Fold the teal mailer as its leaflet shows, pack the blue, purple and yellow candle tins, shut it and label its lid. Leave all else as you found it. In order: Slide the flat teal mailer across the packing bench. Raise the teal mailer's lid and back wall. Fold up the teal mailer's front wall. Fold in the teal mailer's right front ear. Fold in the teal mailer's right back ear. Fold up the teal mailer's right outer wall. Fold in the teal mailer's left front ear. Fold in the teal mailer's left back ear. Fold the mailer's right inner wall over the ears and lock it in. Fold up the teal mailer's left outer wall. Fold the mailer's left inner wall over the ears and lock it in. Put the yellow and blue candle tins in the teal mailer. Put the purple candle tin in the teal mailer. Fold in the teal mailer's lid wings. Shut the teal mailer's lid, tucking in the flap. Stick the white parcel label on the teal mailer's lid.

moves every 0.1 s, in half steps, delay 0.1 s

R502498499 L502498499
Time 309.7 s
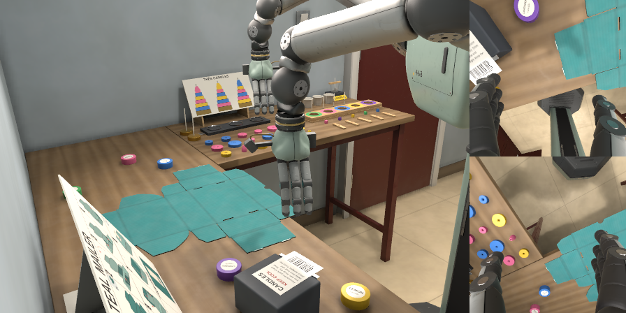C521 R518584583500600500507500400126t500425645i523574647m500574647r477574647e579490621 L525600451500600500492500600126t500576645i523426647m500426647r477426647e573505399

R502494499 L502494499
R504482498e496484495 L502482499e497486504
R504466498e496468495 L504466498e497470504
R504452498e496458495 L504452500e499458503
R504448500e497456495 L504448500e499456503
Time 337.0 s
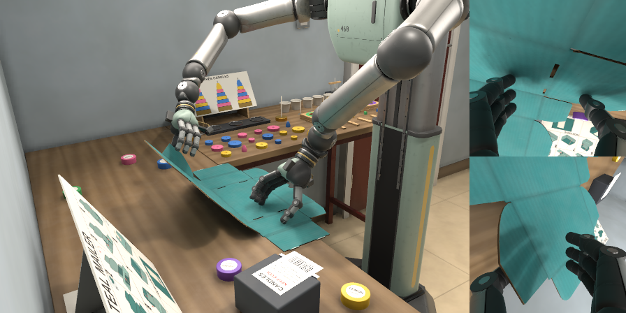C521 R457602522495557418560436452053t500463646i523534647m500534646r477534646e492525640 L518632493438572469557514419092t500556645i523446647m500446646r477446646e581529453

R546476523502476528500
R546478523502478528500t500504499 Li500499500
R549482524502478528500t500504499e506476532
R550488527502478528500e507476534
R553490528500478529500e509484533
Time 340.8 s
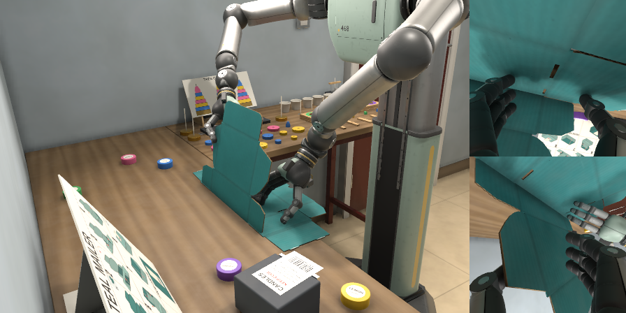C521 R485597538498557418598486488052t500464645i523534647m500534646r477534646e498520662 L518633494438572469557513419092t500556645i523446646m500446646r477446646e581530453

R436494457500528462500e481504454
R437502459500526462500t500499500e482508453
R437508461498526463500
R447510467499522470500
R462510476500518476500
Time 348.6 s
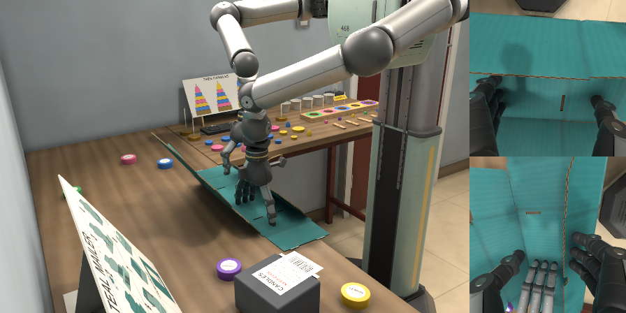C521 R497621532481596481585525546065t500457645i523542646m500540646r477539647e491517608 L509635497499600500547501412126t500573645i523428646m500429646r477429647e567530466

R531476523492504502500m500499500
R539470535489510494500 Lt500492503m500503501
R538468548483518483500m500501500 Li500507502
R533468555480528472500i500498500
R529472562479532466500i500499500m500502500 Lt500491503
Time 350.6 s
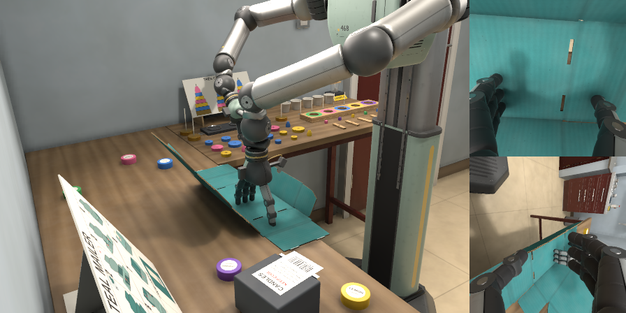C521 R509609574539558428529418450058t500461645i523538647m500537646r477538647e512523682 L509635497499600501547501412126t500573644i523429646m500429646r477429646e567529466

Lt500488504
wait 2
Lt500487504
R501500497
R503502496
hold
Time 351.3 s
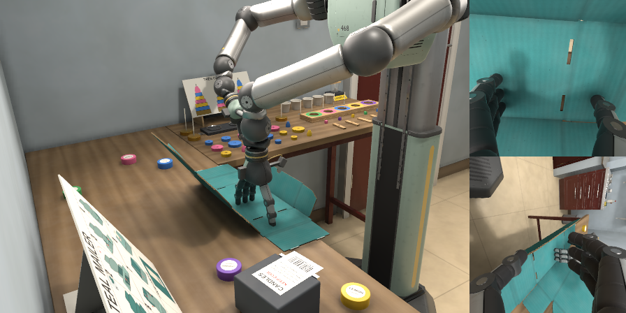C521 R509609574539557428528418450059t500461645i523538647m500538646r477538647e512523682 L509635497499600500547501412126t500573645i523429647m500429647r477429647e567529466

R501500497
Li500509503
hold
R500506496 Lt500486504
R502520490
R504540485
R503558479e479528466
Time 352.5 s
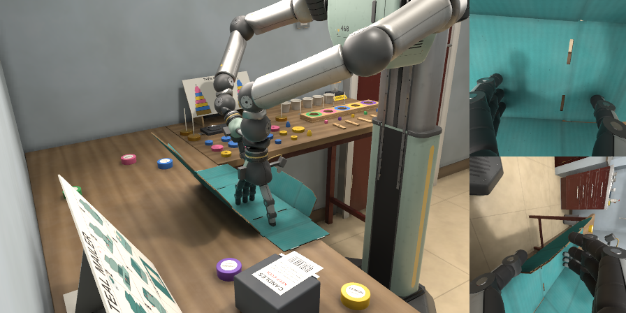C521 R508623564540557428528418450059t500461645i523538647m500538646r477538647e505532669 L509635497499600500547501412126t500573645i523429647m500429647r477429647e567530466

R465488472
R465488468 Lm500505501
R469488462
R477490456
R487492453
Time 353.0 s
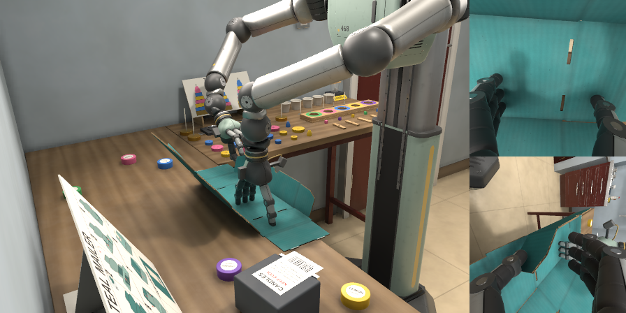C521 R499620555540557428527418450060t500461645i523538647m500538646r477538647e501533662 L509635497499600500547501412126t500573645i523429647m500429646r477429647e567530466

R495494452
R506494451
R515496453
R524500458
R528502465 Lm500504502r500503501
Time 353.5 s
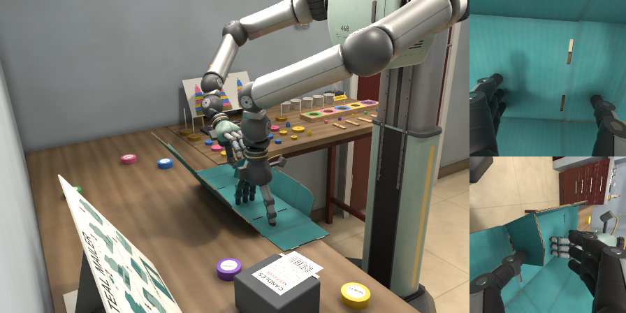C521 R500619543540557428528418450060t500460645i523538647m500538646r477538647e498535654 L509635497499600500547501412126t500573645i523429647m500430646r477429647e567530466

R523502474
R518502483t500501500
R509502491
hold
Lt500486504r500502501
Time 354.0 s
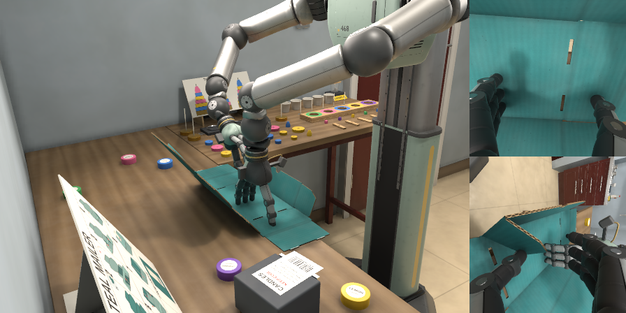C521 R504620538539557428528418450060t500460645i523538647m500538646r477538647e498537652 L509635497499600500547501412126t500573645i523429647m500429647r477429647e567530466

Li500510502
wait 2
R491500504
R479498512t500501501e496488500
R464492526 Li500509503
R453488540 Lm500504501
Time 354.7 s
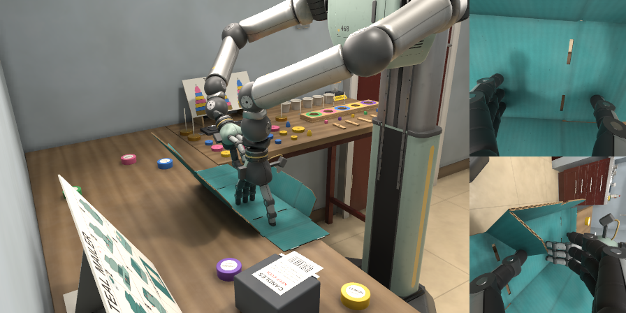C521 R502620540539557428528418450059t500461645i523538647m500538646r477538647e498536652 L509635497499600500547501412126t500573645i523430646m500429647r477429647e567530466

R445482557499498503500
R440476566497496504500t500500499 Li500508503
R432486558494490511500 Lr500502500
R423496543487482524500
R419508516484476532500
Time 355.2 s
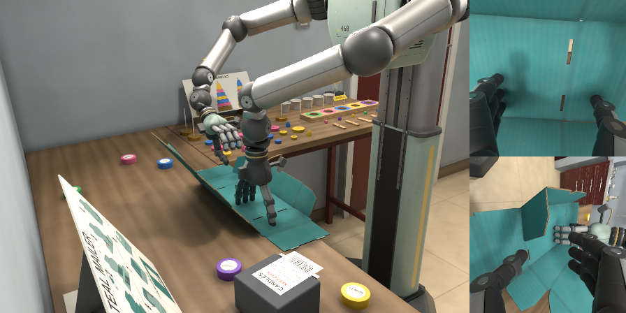C521 R487615555539557428533418453059t500461645i523538647m500538646r477538647e499530659 L509635497499600501547501412125t500573645i523430647m500430647r477429647e567530466

R420518495483472534500
R426524475481470535500
R428528461481472535500 Li500507503
R454530453486480527500 Lm500503501
R483530450491488518500 Li500507502
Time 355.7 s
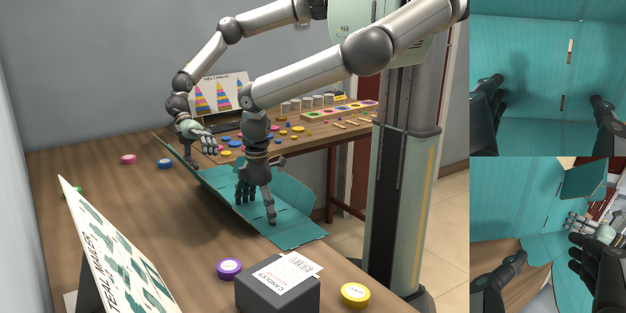C521 R464621552540557428568429482059t500461645i523538647m500538646r477538647e493532637 L509635497500600501547501412125t500572645i523430647m500430647r477430646e567529466

R509526454 Lt500487504
R522518458 Lr500501501
R530504475505506496500 Li500507502
R533488495509512487500
R532476507510516480500 Lt500488504
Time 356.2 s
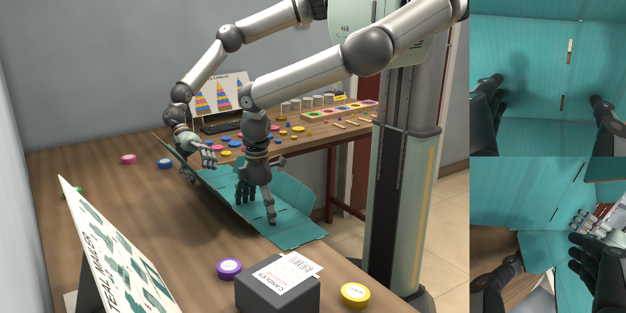C521 R467626542540557428571431485059t500461645i523538647m500538646r477538647e494536632 L509635497500600501547501412125t500572645i523430647m500430647r477430647e567529466

R532476507513518476500e500486533 Lm500502501
R532478498514520473500e501488526 Li500506502
R531480490514522473500
R531484481516522473500 Lt500489503
R528486476516520473500
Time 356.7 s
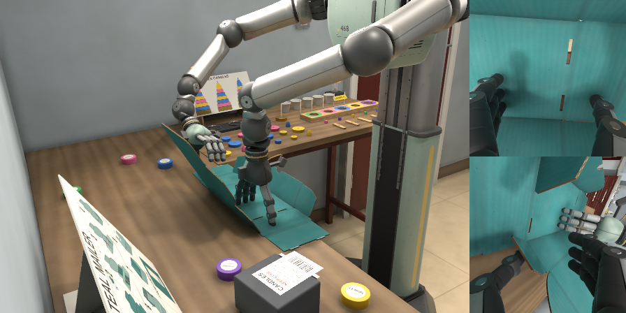C521 R476619542539557428548420463060t500460645i523538647m500538646r477538647e494533642 L509635497499600500547501412125t500572645i523430647m500430647r477430647e567529466

R527490468513518476500 Lr500501500
R526492461510516480500t500501501
R524496458506510489500 Lt500490503
R519500456502504495500 Lm500501501
R514504460t500502500 Lr500500501
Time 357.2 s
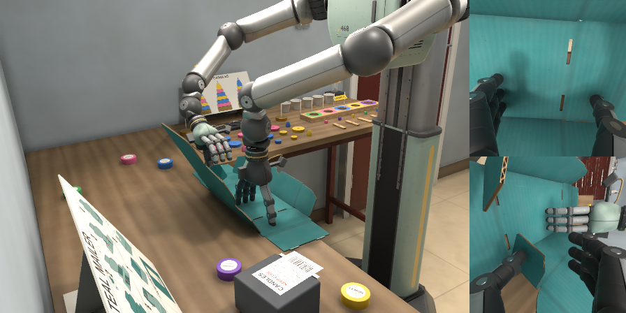C521 R483617533539557428528418450060t500460645i523538647m500538646r477538647e495536639 L509635497499600500547501412125t500572645i523430647m500430647r477430647e567529466

R510506469 Li500505502
R504504480 Lt500491503m500501500
hold
Lr500500499
hold
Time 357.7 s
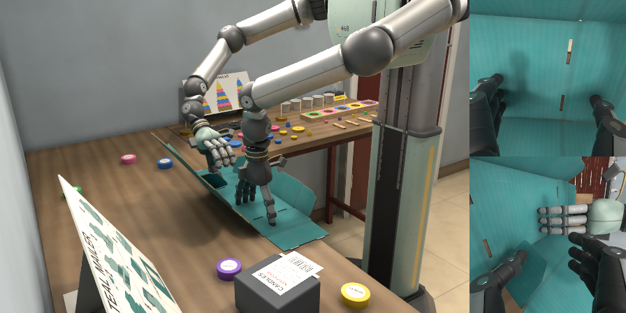C521 R484618527539557428527418450059t500461645i523538647m500538646r477538647e495537636 L509635497499600500547501412125t500572645i523430647m500430647r477429647e567529466

hold
Rt500501499 Lt500492502
R502500504
R501498517
R501494535501498502500t500499500i500501500m500501500r500501500
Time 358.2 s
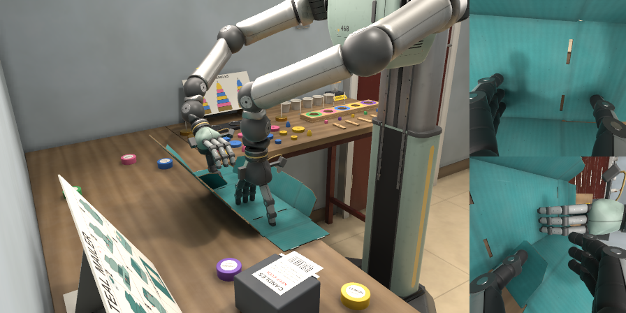C521 R484618528539557428527418450058t500462645i523538647m500538646r477538647e495537636 L509635497500600501547501412125t500572645i523430647m500430647r477429646e567529466

R500486555501496506500t500498500 Li500504501
R498476572501494513500t500496500i500502500m500502500r500502500
R497466588501490522500t500496500i500503500m500503500r500503500 Lt500492503
R497460588503484530500i500502500m500502500r500502500e508442574
R499466578505480533500t500496500i500504500m500504500r500504500e508442558 Lr500500501
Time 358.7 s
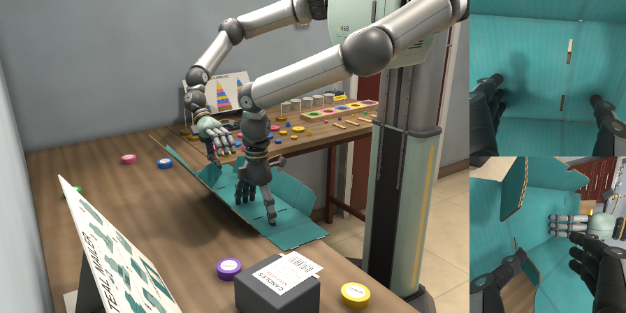C521 R484612547536563431540423451063t500459644i523540647m500540646r477540647e496527655 L509635497500600501547501412125t500572645i523430647m500430647r477429646e567530466

R502480556506476537500t500498500i500502500m500502500r500502500
R506498532510470540500t500497500i500503500m500503500r500503500 Lm500500501
R509508515511466541500
R511512510511466543500t500497500i500503500m500503500r500503500 Lr500501500
R511512510511466543500m500502500 Lt500493503
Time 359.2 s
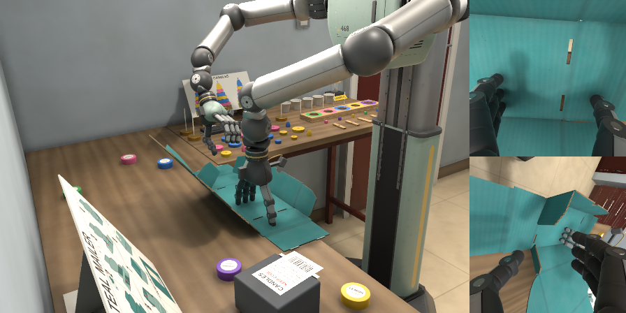C521 R485610558527577442573444460069t500456645i523543647m500543646r477543647e497519660 L509635497499600500547501412125t500572645i523430647m500429647r477429647e567529466

R512512512513466542500t500497500i500502500m500502500r500502500 Li500503502m500500499
R512512512513466542500i500502500m500502500r500502500
R512512512511466543500i500502500r500502500 Lt500493502i500503501
R512514512511466543500t500498500i500502500m500502500r500502500
R512514512511468543500i500502500r500502500e494488487
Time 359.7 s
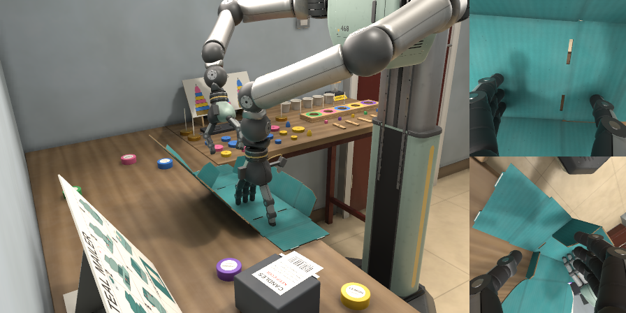C521 R487614562509590457597483484075t500453645i523546647m500546646r477546647e495515658 L509635497500600501547501412125t500572646i523430647m500430646r477430647e567529466

R512512512511468543500t500498500i500502500m500502500r500502500 Lt500494502i500502501m500500501
R514512511511466543500t500498500m500502500
R515514513511466543500t500498500i500502500m500502500r500502500
R513516514511466543500t500498500m500502500
R513516514511468543500t500498500i500502500m500502500r500502500
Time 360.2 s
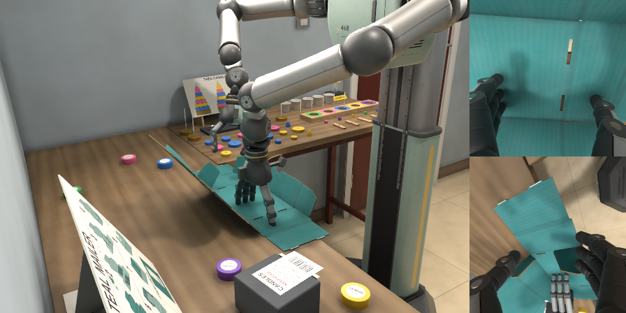C521 R490618566483593466596523516080t500451645i523548647m500548647r477548647e494514656 L509635497500600500547501412126t500572645i523430647m500429647r477429647e567529466

R512518512512470541500t500498500
R512528507512476534500
R512546497511488524500
R510560489511498515500e487540435 Lt500495502
R508564483511504508500e488542428 Li500501501
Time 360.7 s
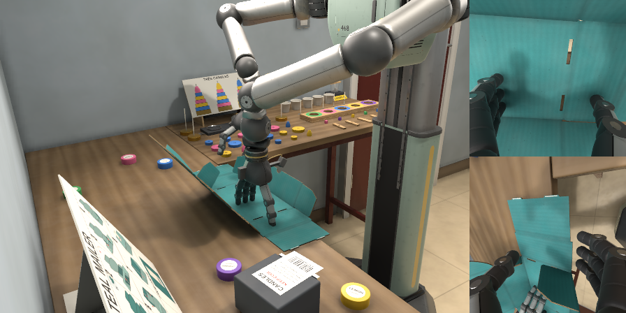C521 R493625568461587469577549541083t500449645i523550647m500550647r477549647e494520651 L509635497499600500547501412126t500572645i523430647m500429647r477429647e567529466

R497554479507506506500
R480530476504504503500
R467510478 Lt500495501m500500499
R469502481 Li500501500r500500499
R476498487 Lr500500499
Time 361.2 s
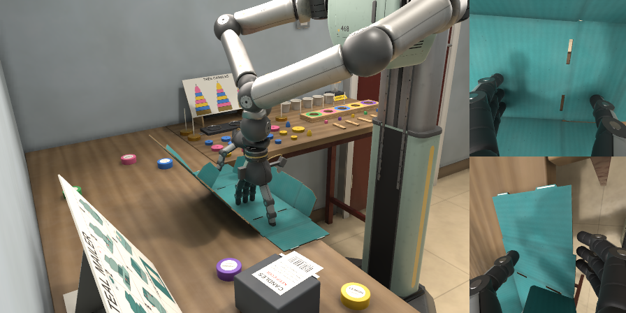C521 R489636563456586476576550541083t500449645i523550647m500550647r477549647e492528637 L509635497500600501547501412126t500572645i523430647m500429647r477429647e567530466

R489498492 Lr500499500
Lt500495502r500500501
Li500501501
Lm500501501
R499496498r500499500
R496490497 Li500500501
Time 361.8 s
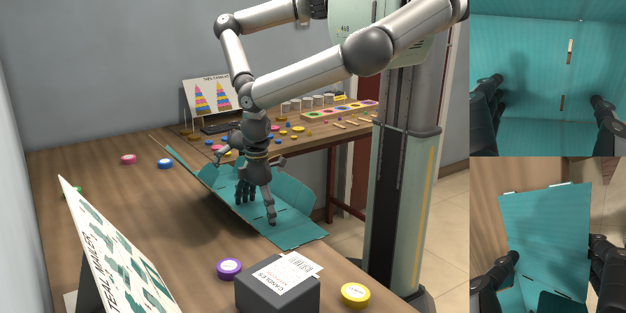C521 R487636562456586475576550541084t500449645i523550647m500551646r477551647e492527637 L509635497500600501547501412126t500573645i523430647m500429646r477429647e567530466

R494480501 Lr500501500
R487470510r500498500
R481458520r500497500
R473448528m500498501e500456538 L507524501
R473438526m500499501r500494501e503454539
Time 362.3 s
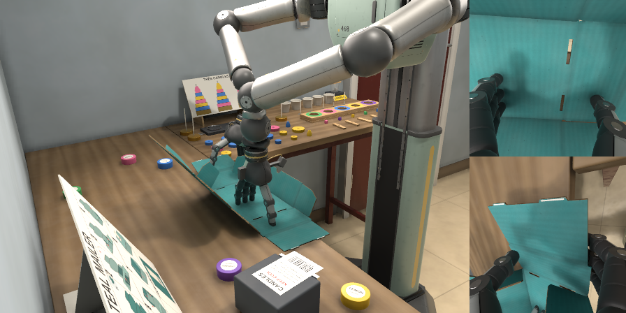C521 R484629565456586475576550542084t500449645i523550647m500550646r477554646e492521643 L509635497500600501547501412126t500572645i523429647m500429647r477429646e567529466

R475430518m500499500r500493501e503454534 Li500501500
R483428506m500500499r500493501
R491426491496498497500r500493500
R498428477494496496500m500501500
R507438463491496495500r500491500
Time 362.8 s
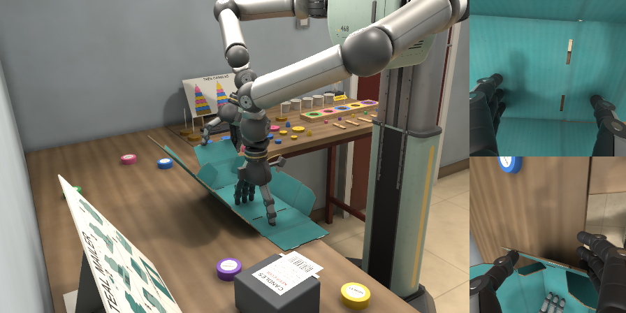C521 R480611567457586473575551542084t500448645i523550647m500549646r477553646e492511650 L508635497499600500548501412126t500573645i523429646m500429646r477429646e567530466

R519452451490496494500r500493501 Lr500501501
R527466441489494492500r500496501 Lt500495502
R534478435489494492500r500498501e491490462
R536490435493494494500r500500501
R533496438494496496500r500501500 Lm500502501
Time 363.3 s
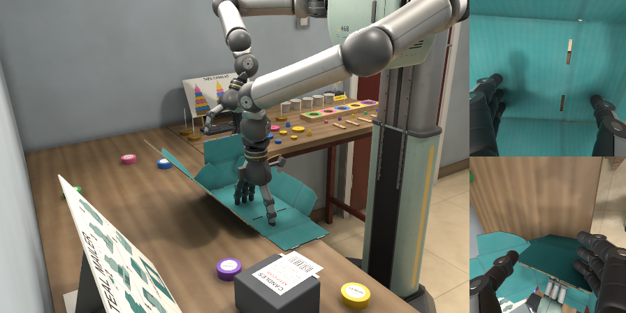C521 R485601554463586464576550541085t500448645i523550647m500550647r477546647e491508646 L508635497499600500548501412126t500573645i523429646m500429646r477429647e567530466

R528502451r500502500
R521502464r500502499
Rr500503499 Lr500502500
Rr500503499
Rr500503500 Li500502501
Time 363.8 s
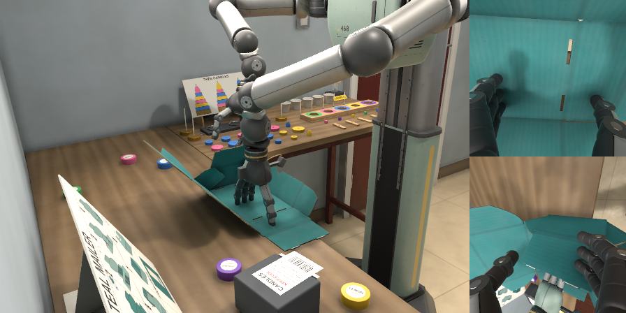C521 R491601543465585461576550541085t500448645i523550647m500550647r477547647e489509635 L508635497499600500548501412126t500573645i523429646m500429647r477429647e567530466

R502500499r500504500
hold
R497498508r500504500 Lr500501501
R487496524r500505500
R474494548503502501500
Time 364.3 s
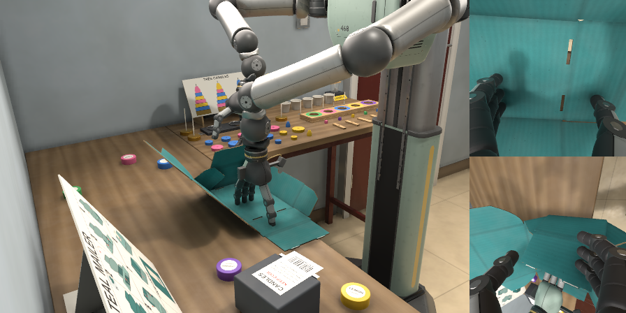C521 R490601545465585461576550541085t500448645i523550647m500550647r477549647e490508638 L508635497499600500548501412126t500573645i523429647m500429647r477429647e567530466

R463496568506504504500
R458502580510506506500e513490560
R456512580512508507500e515492550 Le498506505
R459508577514508507500r500499500 L510514498t500498501i500501500m500501500
R461496572511508506500r500498500 L510500498t500492502i500504501m500504501r500503501
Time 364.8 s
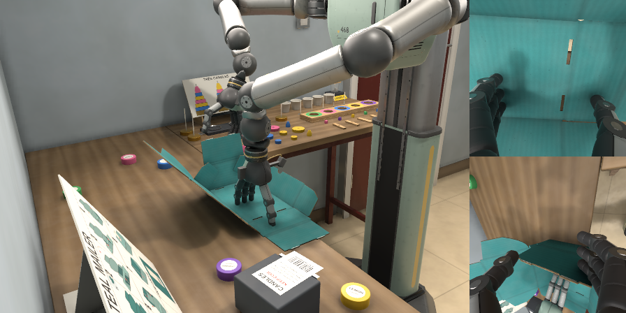C521 R480602564459586469576550541085t500448645i523550647m500550647r477552647e494506654 L508635497499600500548501412126t500572645i523429647m500429647r477429647e567529466

R472482557508506503500t500502500i500499500m500498500r500497500 L517476494503502501500t500483504i500509502m500509502r500509502
R488470536506502499500t500503501m500499500r500499500 L525446493506502504500t500472505i500515504m500515504r500515504
R502468514505500497500t500510500i500495500m500495500r500496500 L539422488513502509500t500471503i500515503m500515503r500515503
R512476497505500496500t500502500i500497500m500497500r500497500 L553410486524500513500t500477501i500512502m500512502r500512502
R516484488504500494500t500502500i500495500m500495500r500495500 L563412484529498515500t500518495i500493497m500492497r500492497
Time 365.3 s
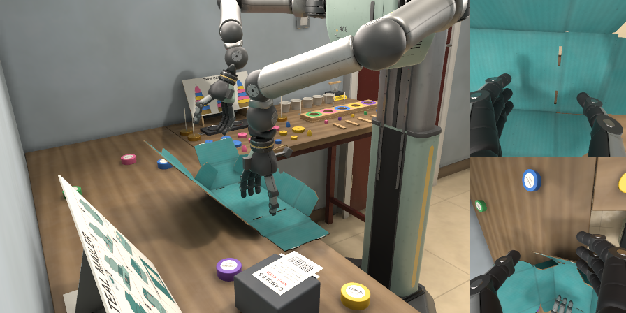C521 R474597576458588476577548542079t500452645i523548647m500549647r477550647e497504661 L513625496497600505547506412090t500549650i523442650m500442650r477442650e574524457

R517488485503500492500r500495500 L565422483532500516500t500521495i500492496m500492496r500492496
R516488488501500493500t500501500i500495500m500495500r500495500 L569448487535500519500t500516495i500494497m500494497r500494497
R515488491501500493500t500503500m500496500r500495500 L573478495541500521500t500503497i500500498m500500498r500500498
R516488488503498492500i500495500m500495500r500495500 L576498497543500522500t500497498i500504499m500503499r500503499e643514466
R518488483503498492500t500504500m500496500r500495500 L576506497544500523500i500505500m500504500r500504500
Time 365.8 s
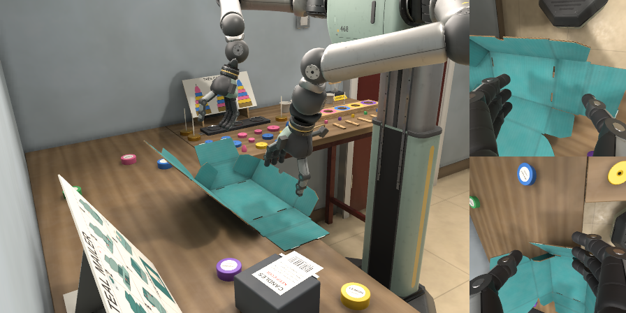C521 R479593572465591478580541543070t500454645i523542647m500542647r477542647e495500656 L532608493479590539542544421102t500559645i523440647m500440647r477440647e617521436

R526494466504500489500t500505500i500497500m500497500e484482448 L576508497544500523500t500496500i500506500m500505500r500505500
R534504442507500488500t500505500m500498500 L574508498544500523500t500498500i500505500m500506500r500505500
R543512418511500486500t500506500i500496500m500497500r500497500 L567506497539500522500i500505500m500505500r500505500
R548516405512500483500t500511498i500493499m500493499r500493499 L554506497530500517500t500499500m500504500r500505500
R549516402512502483500t500501500i500499500m500499500r500499500 L535504499520500510500t500498500
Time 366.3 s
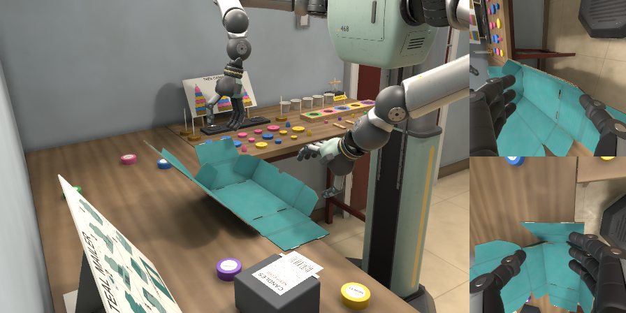C521 R488594557476596484584529546059t500461645i523537647m500537647r477537646e489498631 L551609493463563568530577444091t500556645i523448646m500447646r477446647e644523436

R549518402512502483500i500502500m500502500r500502500e503508361 L516502501t500497500m500502500
R545528408512500483500e511516373 L504498503503500501500t500496500i500504500m500503500r500503500
R533544420512500483500e517530390 Lt500499500i500501500m500501500r500501500
R519554438508500485500e519538414 L500500504t500498500i500501500m500501500r500501500
R510550456505500487500i500501500 Lt500499500i500499500m500499500r500499500
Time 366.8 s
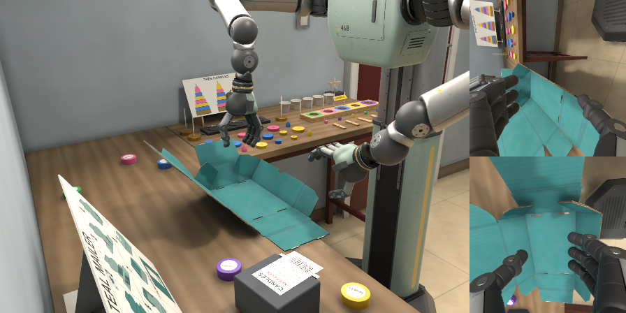C521 R499603532491600496587510548058t500461645i523537646m500537646r477537646e492503600 L554610492461557572527582450086t500553645i523451646m500450646r477450647e646523436

R503536474503500492500
hold
R501502502499500498500
R502498504
hold
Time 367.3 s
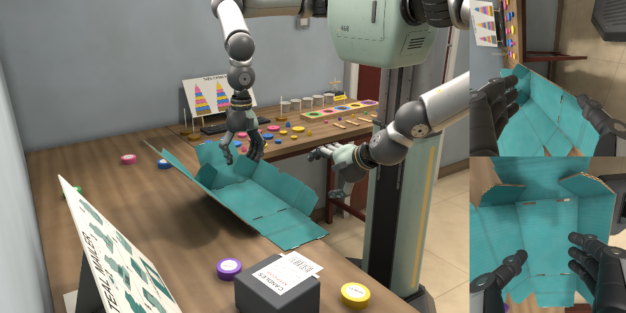C521 R499609527497600498588504548059t500461645i523537646m500538646r477538646e494507595 L553609492461557572527582450086t500552645i523450646m500449646r477450647e646523436

hold
hold
R501498506 L500498504
R499498507
hold
hold
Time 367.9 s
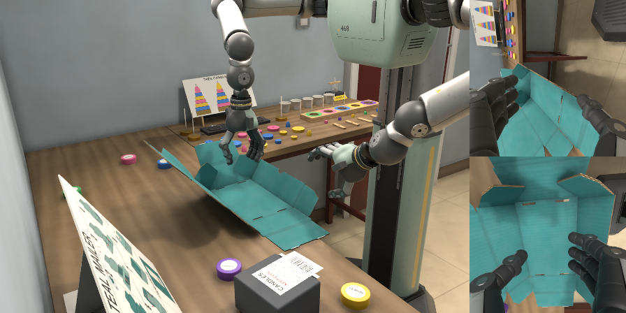C521 R499609528497600498588503548059t500461645i523537646m500538646r477538646e494507596 L553609493461557572527582450086t500552645i523450646m500449646r477450647e646523436

hold
R500514500 L500506504t500499500i500501500m500501500r500501500
R496534497502498499500 L499512507t500498500i500502500m500502500r500502500
R495554494503498496500 L495520509t500497500r500501500
R492566493503498496500 L494524510t500490500i500505500m500505500r500505500
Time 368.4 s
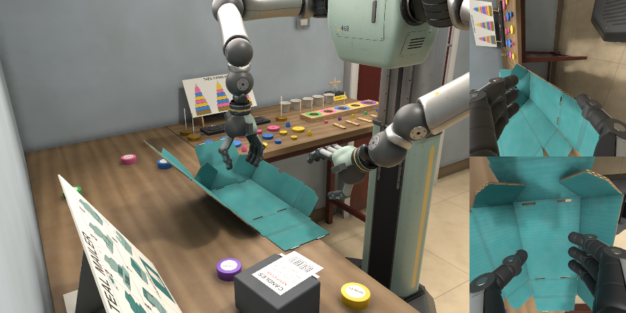C521 R498616526498600499587502549059t500461645i523537646m500538646r477538646e495511593 L553612493461557572527582450083t500551645i523451646m500451646r477451647e644525436

R494564496 L494526510t500498500i500503500m500503500r500503500
R497556499499500498500 L496528511500498500500t500498500i500505500m500505500r500505500
R501548502 L497528512t500499500i500504500m500505500r500505500
R503542501 L494526511t500498500i500505500m500505500r500505500
R501534502 L494526511t500497500i500505500m500505500r500505500
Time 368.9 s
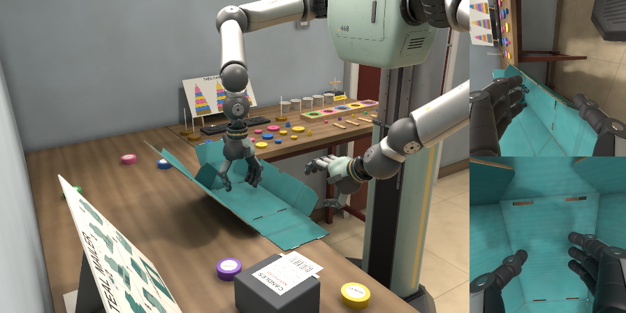C521 R497631525500600500587500549059t500461645i523537646m500538646r477538646e497521589 L551620496461557572528582450072t500547645i523457646m500457646r477457647e640529437

R499528503 L495526509t500497500i500505500m500505500r500505500
R502520504 L495522509t500495500
R502514504 L497516508t500495500
Rt500499500 Lt500499500
Ri500500501r500500501 Lt500494500i500504500m500504500r500504500
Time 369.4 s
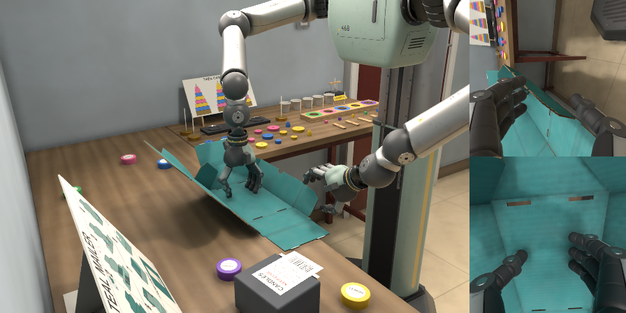C521 R497634525500600500587500549059t500461645i523538646m500538646r477538646e498523588 L550625497461557572528582450063t500542645i523462646m500462646r477462647e637533437

Rm500500501 Lt500499500i500501500m500501500r500501500
Lt500497500i500501500m500501500r500502500
Lt500499500i500499500m500499500r500499500
hold
Rt500498501 L495500504
Ri500500501 L485500509i500499500
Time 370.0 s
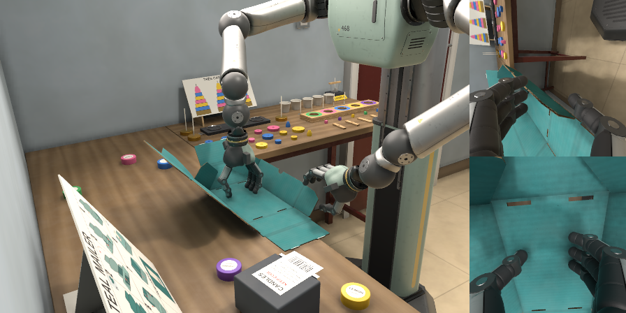C521 R497634525501600500587499549059t500461645i523538646m500538646r477538646e498523588 L550625497461557572528582450059t500539645i523463646m500463646r477463647e637533437

Rm500500501 L471496509
L460490504
L456484496
L456480487
L456480487
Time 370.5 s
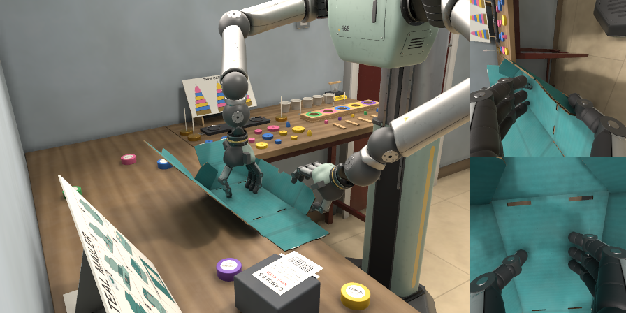C521 R497634525501600500587499549059t500461645i523538647m500538647r477538647e498523588 L540623497461557572528582450059t500539645i523463646m500463646r477463647e630534438

L455480493e466492498
Ri500501501 L453480502
L452484511
Rt500497500 L454488524
L460490532
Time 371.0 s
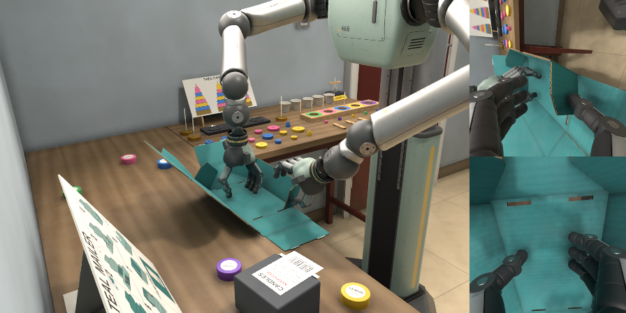C521 R497634525501600500587499549059t500461645i523538647m500538647r477538647e498523588 L529619498461557572528582450059t500540645i523463646m500463646r477463647e623534438

L469494537498498501500
L477498544
L485504543
L488504536
L494504525
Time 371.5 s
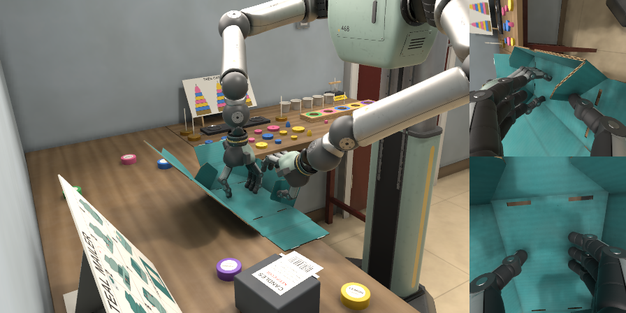C521 R497634525501600500587499549059t500461645i523537647m500537647r477537647e498523588 L522618507460558571528582450059t500540645i523463646m500463646r477463647e616537440

hold
hold
Rt500497501
hold
Rm500501500r500501500 L499498494
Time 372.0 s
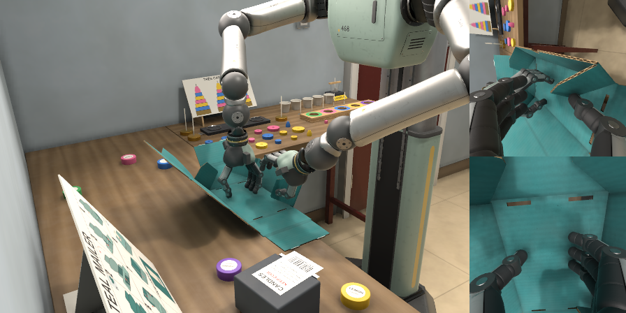C521 R497634525501600500587499549059t500461645i523537647m500537647r477537647e498523588 L522619509460558571528582450059t500539645i523463646m500463646r477463647e615538440

L500496480
Rt500496500 L502494462
L506490442
L511486424501502502500
Ri500502501 L519482414499502503500
